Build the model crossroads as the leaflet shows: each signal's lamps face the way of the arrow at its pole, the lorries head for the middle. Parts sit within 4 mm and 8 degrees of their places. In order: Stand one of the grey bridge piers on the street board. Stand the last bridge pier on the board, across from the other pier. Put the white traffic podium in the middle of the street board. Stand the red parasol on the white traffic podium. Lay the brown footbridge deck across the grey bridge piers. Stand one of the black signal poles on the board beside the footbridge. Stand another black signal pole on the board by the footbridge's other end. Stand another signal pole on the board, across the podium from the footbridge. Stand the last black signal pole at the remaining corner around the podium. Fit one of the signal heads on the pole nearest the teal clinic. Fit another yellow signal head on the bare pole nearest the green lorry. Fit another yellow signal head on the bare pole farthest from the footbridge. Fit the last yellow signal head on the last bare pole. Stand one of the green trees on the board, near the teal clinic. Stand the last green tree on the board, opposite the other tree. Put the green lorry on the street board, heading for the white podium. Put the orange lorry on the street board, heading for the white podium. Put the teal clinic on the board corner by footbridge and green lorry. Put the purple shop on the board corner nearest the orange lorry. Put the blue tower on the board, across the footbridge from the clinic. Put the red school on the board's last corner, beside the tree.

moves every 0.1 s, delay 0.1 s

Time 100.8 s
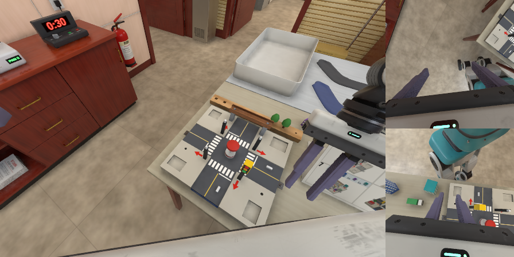C553 R563593275471587460418499558036e636537254 L409547288500600500599500513128e376489221

R543506467501500498500
R543506467501501498500e490453443
R543506467e485461447
R543506467501501499500e481469450
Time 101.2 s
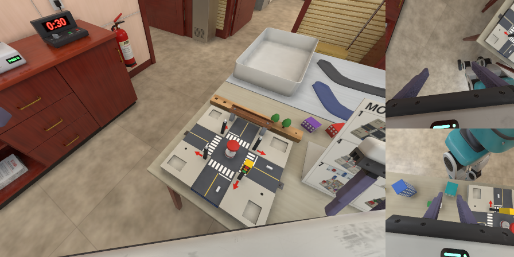C553 R582596261472588462419500559042e635513227 L409547288500600500599500513128e377489221

R543506467502501498500
R542506466502501498500
R542506466501501498500
R543506467501500498500
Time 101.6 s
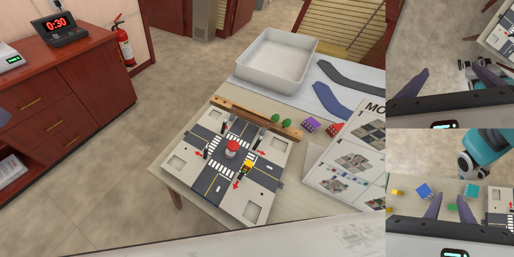C553 R601599246473590465420499561042e626501207 L409547288500600500599500513128e377489221

R543506467501500498500e482494475
R542506467501501498500e485498478
R543506467501501497500e488499483
R543507467501500497500e491501486
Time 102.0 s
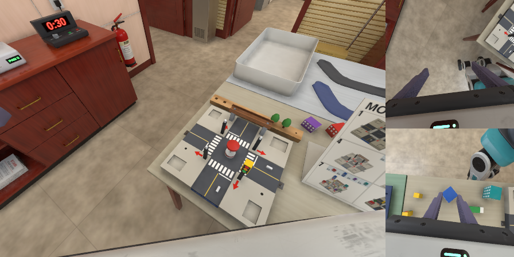C553 R619602231474591468421499562042e617498195 L409547288500600500599500513128e377490221

R542509467501500498500
R541515469501500498500
R535522474501500498500
R525528482e511512506
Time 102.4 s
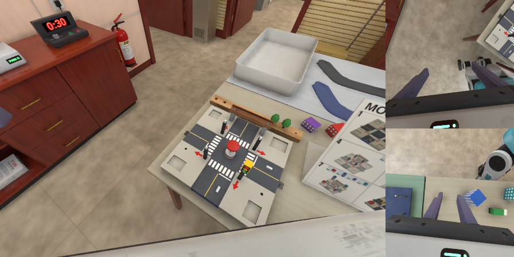C553 R638608216476592470422500563042e615500190 L409547288500600500599500513128e377490221

R515529490500500499500e513507512
R507524497e511505511
R502516500
R500507500500500499500
